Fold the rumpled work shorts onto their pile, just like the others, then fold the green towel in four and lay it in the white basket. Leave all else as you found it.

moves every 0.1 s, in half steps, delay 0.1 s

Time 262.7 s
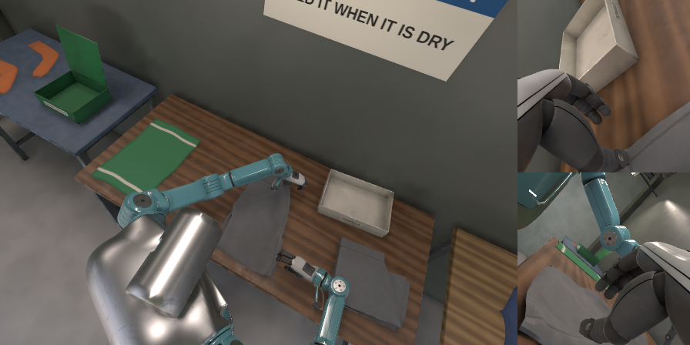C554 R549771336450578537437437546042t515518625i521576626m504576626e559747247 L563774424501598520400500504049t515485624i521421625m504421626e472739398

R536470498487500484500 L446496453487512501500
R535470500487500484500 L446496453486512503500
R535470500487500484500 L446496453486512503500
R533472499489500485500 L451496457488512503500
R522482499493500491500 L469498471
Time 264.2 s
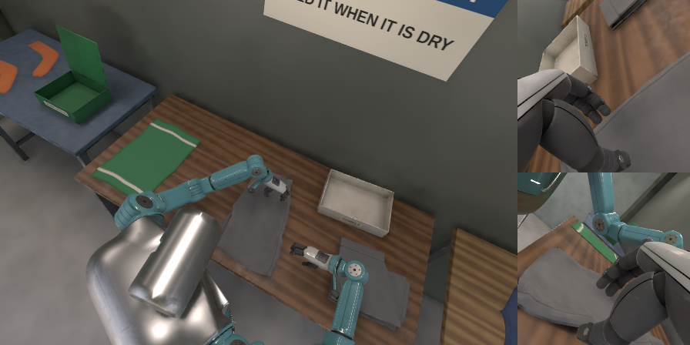C554 R561761339465590524425457550049t515514624i521579626m504579626e568736254 L541772411501600505401500513050t515486624i521421625m504421626e455751399

B508481562
B509480567
B510480569
B510481567
B508482560
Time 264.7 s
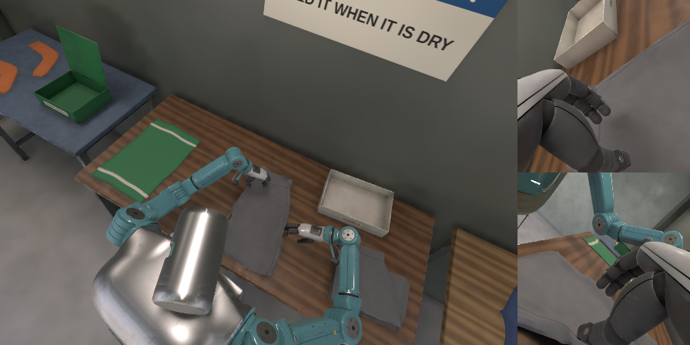C554 R557761361460590514415457531049t515514624i521579626m504579626e583736279 L520772426499600505401500488050t515486624i521421625m504421626e439751394

B506485550
B505489537
B503494522
hold
hold
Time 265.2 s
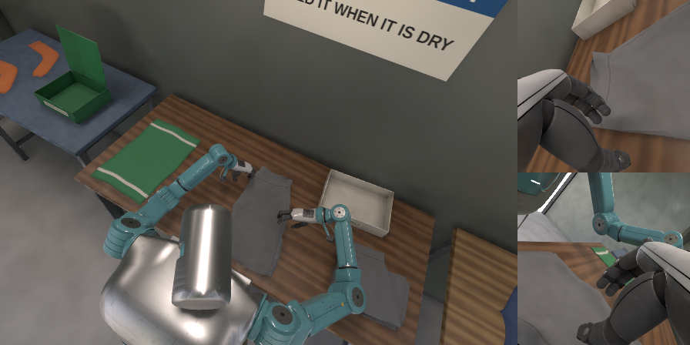C554 R552761373458590508411457518049t515514624i521579626m504579626e591736298 L506772432499600505403500474050t515486624i521421625m504421626e429751387

hold
hold
hold
hold
R498510504499504493500i500501500m500501500 L494504482499514497500
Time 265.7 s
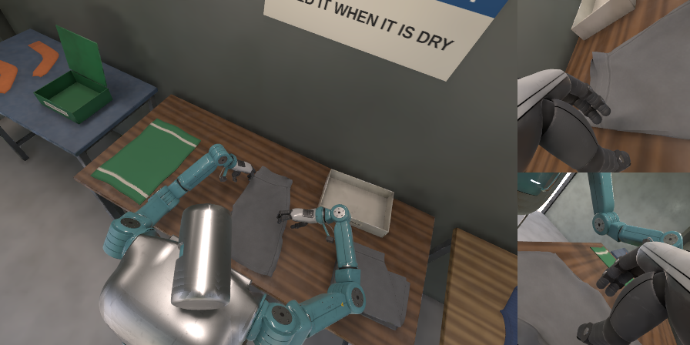C554 R552761373458590508411457518049t515514624i521579626m504579626e591736298 L506772432499600505403500474050t515486624i521421625m504421626e429751387

R494522508495510487500t500494500i500507500m500507500 L490510467497528497500
R493528510494512484500t500488500i500512500m500512500 L487514460497534497500
R493528510496512485500t500487500i500512500m500512500 L487514460497534497500
R495526511496512483500 L487512460496534494500
R496526509494512482500 L487512460496536494500
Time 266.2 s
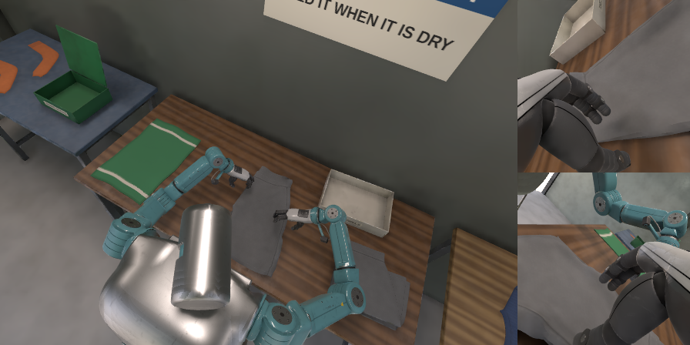C554 R551767375470595508409469527072t515503625i521591626m504591626e591736298 L504775423503600503400503499050t515486624i521421625m504421626e425753386

R493526510494512484500 L487512460495536496500
R493528510496512485500 L487512460497534497500
R493528510496510485500 L487512460497534497500
R493526510494510484500 L487512460495534496500
R493526510494512482500 L487512460495534496500
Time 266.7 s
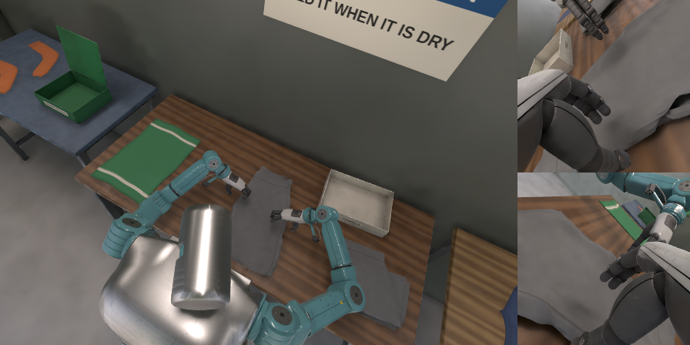C554 R550774377484599505409484538077t515500624i521592626m504592626e590736299 L500778412507600499405507530050t515486624i521421625m504421626e421755384

R495526511496512485500 L488512462497532497500
R498516506498508490500 L493508475499522497500
R499506502 L498504490498508499500
L500500500
hold
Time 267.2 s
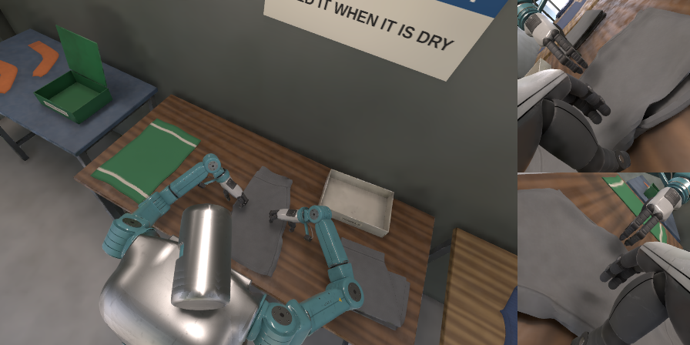C554 R549778379494600503411493544077t515500624i521592626m504592626e589736301 L498780406509599495413510547050t515486624i521421625m504421626e420756383

hold
hold
R500526500 L500522500
R500550500 L500542500
R500548500 L500542500
R500530500 L500528500
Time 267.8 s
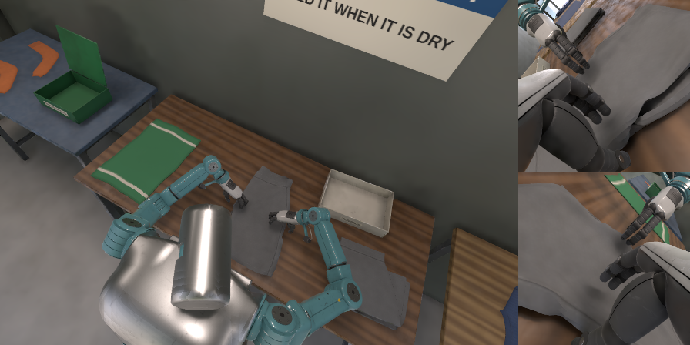C554 R549784379494600503411493544077t515500624i521592626m504592626e588738300 L498784406509599495412510547050t515486624i521421625m504421626e420757382

R500522500 L500522500
R500520500t500502500i500499500m500498500 L500520500t500499500i500501500m500501500
R497514501t500505501i500498500 L501514498
Rt501515500i500491500m500495499 Lt500498500i500502500m500502500
R495500502t500504500i500497500m500497500 L503502499t500494500i500502500
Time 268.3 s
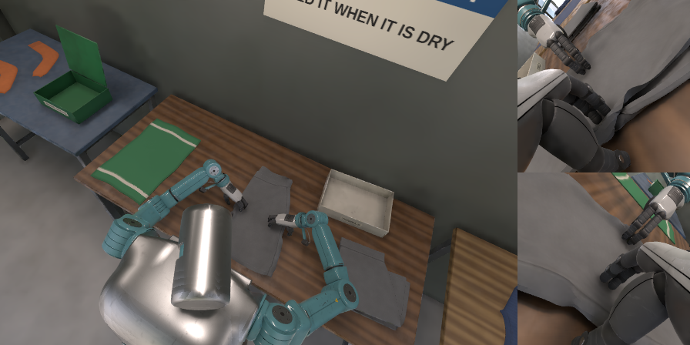C554 R549790379494600503411493544075t515501625i521591626m504591626e587741300 L499789406509599495412510547049t515485624i521421625m504421625e420759381

R495502502501500503500t501506500i500497500m500497500 L503502499498500499500t501487498i500507499m500504499
R497502503t501517498i500488499m500491499 L503502497t502477495i500513498m500507498
R497502503t501522498i499485499m500490499 Lt502476494i499515497m500509498
R494502504t502533494i499479497m500486498 L503502499t500507502i500498501m500500501
R495500502t499492500i500505500m500500501 Lt499515503m500498501
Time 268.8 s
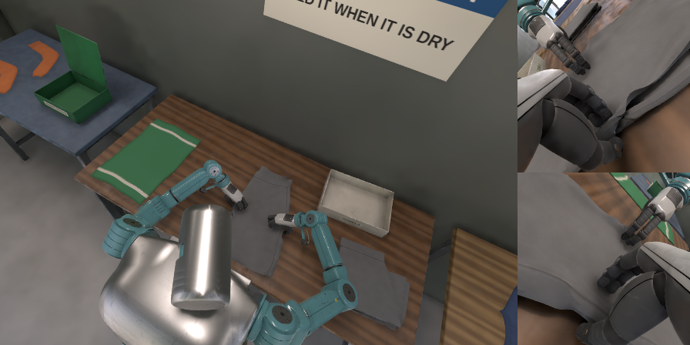C554 R548790380493600504411492544039t516524624i521575625m504580624e586741301 L499790405510599495412511547016t516463620i521434623m504429624e420759380

R495500502501500503500i501511501 L503500499499500497500t499520504i501491502
Rt498484502i501509501m500501501 Lt499506501m500499501
R497500503t500493500i500503500m500501500 Lt500502501i500499501
R497500503t500499501i500497500m500497500 L501502498t500499500i500503500m500502500
R495500502501500503500t500505500m500499500e501496503 L503502499t500495500m500501500
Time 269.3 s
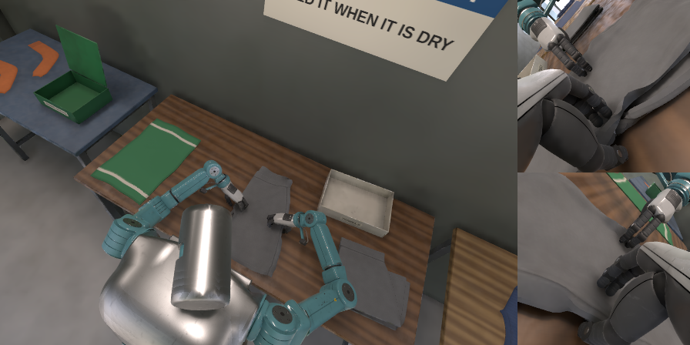C554 R547790380492600504411491544049t515516624i521580625m504579625e586741301 L500789405511599494413512547039t515479624i521424626m504426625e420759380

R495502502t501515499i500493500m500496500 L503504499499500497500t501489498i500507498m500503499
R497502503t502527494i500485497m500493498 L503502499t501480495i499511497m500505498
R495502502501500503500t503537488i499476494m500488497 L503502499499500497500t501481495i499512497m500507498
R497500503t503530489i499479494m500487497 L503500499t502480493i499513497m501508498
R495500502501500503500t501513496i500490498m500491499 L503500499499500497500t501487496
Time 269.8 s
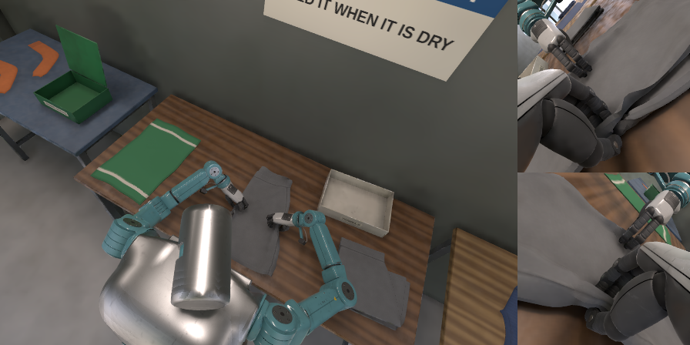C554 R545790381490599505411489544014t517539620i521565623m504572623e586741301 L500790405512599494413514547015t516463621i521435623m504432624e421759380

Rt500501501i500496500 Lt500492498m500505500
R497500503501500503500t499498502i500497500m500499501 L502502501498500499500t500498500i500504499m500503500
R497500503503500503500t499494502i500499500m500501501 L503502499498500499500t500501501i500502500m500502500
R495502502503500503500t498487504i500504502m500503502 L503502499499500497500t499503502i501501501m500501501
Rt498482504i500507502m500505502 Lt499504502i501500501m500500501
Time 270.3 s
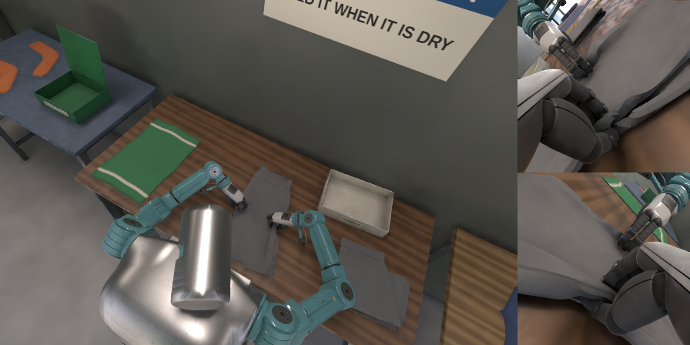C554 R544790382487599506411486544006t516542620i521561623m504564623e585742301 L501790404514599492413516547007t517460621i520438624m504437624e421759379

Rt499485504i500507502 Lt499504502
Rt500491502
Rt500495501 Lt500502501i500499501
Lt500502501
Rt500498501i500499500m500498500
R502502501502500505500t500501500m500499500 L500500500497500497500t500502500i500499500
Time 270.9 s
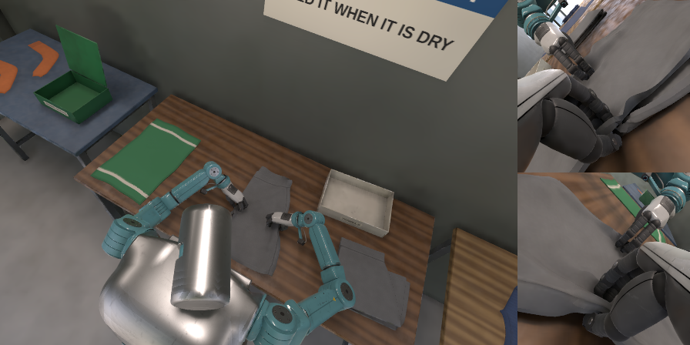C554 R544790382487599507411485544026t515527624i521568625m504569625e585742301 L501790404515599492413516547013t516465624i521438625m504437625e421760379

R502502501505500509500t501509498i500494498m500497499 L502500501495500491500t500502500i500501500m500502500
R500504500504500510500t502523493i500486496m500493498 L503502499494500489500t500496499i500502499m500501500
R497504501504500510500t503533487i499479493m500489496 L503502497495500491500t501486496i499509498m500503499
R497500501505500509500t504530486i499480493m500489496 L503502497495500491500t503473489i499516494m500507497
R497500501505500509500t503524488i499483493m500491497 L503502499495500491500t504466482i499522490m500510495
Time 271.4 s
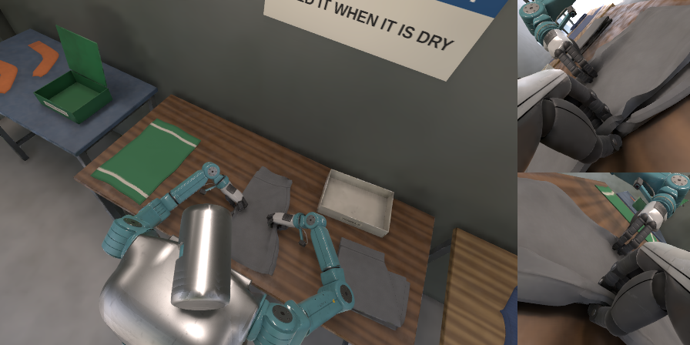C554 R543790382480598510413478543002t516542620i521558623m504562623e585744300 L502790404521597489414524546010t516463623i521440624m504438624e420761378

R497502501503500508500t503524487i500482492 L503502499495500491500i499521490m500510496
R497502503503500508500t503525487i500480492m501493498 L503504499497500492500
R497502501505500509500t504526486i501479491m501493497 L503504499497500492500t504471484
R497502501505500509500m500492497 L502504496495500491500t504471484m501510496
R499502502505500509500t505527485i504478490m500492497 L502504496494500493500t504471484i492519491
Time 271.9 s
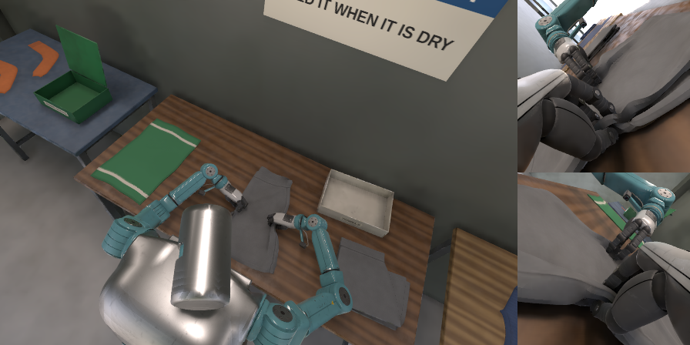C554 R542790382473595513415470542000t515543621i516559624m504557622e584746299 L503789404528595485417532545000t516457621i528444624m504441623e420762377

R499502502505500509500 L501504498494500493500
R497502501503500508500m501492497 L500504500496500494500t504471484m500511496
R497500501503500508500t504528485i501477490 L501504498498500495500i493521490
R500500500505500509500
R500502500505500509500i500476490 L500504500499502497500t505471484
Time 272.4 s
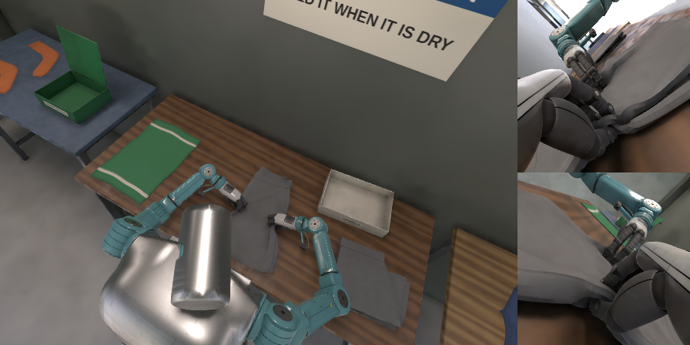C554 R542790383466592517417462541000t517544621i520559624m504556623e582748298 L503789403535592482419539543000t515456621i525443624m504441624e420763376

R500502500502500505500m500491496 Li495522489
Rt504529484i500475489
L501504498500500500500t506470483m501511495
Rt503530483m501491496
Rt503530483i497475488m501490496 Li496523489
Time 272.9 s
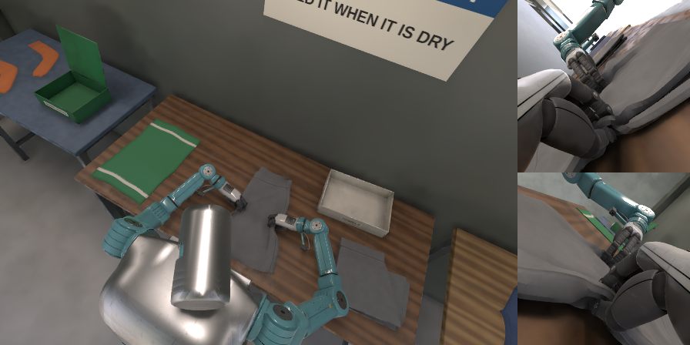C554 R542790383462591519419458540000t517544622i522558625m504555623e582749297 L503789403536591481420541543000t514456621i524443624m504441624e420763375

L500502500
hold
Rt503531483m501490495
Ri497475488
R500494500501500503500 L500494500498500499500
R501482498502500505500 L500482500497500497500
R501472498505500509500i498474487 L499474502497500492500
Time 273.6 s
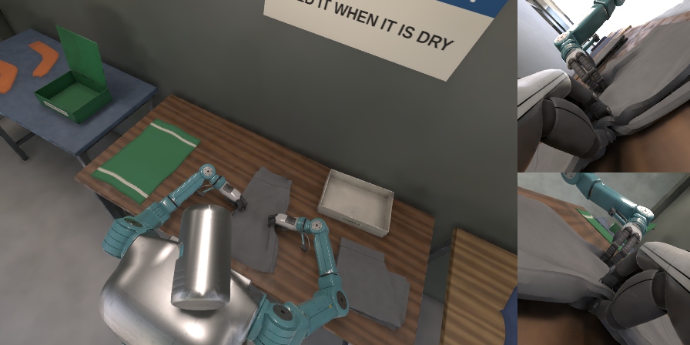C554 R542789383461590519419456540000t517544622i521558625m505555624e582749297 L503789403536591480420542543000t513456622i522443625m505441624e420763375

R503468499504500510500 L497470501497500492500m500512495
R502468501504500510500 L497468501497500492500
R500470500504500510500 L499468502495500491500
R501470498505500509500 L499470502495500491500
R503470499505500509500 L500470500494500493500
